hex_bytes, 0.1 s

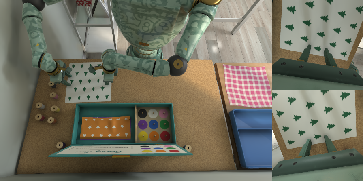R -352 824 386, 20 98 1, 5 0 -100, 44. L -140 821 394, -22 98 -1, -4 0 100, 44. Base. Camera 842, 3 93 37, 100 -3 0

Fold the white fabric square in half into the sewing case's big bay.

8138108298008008009887EA7FA81980080080098C800800800
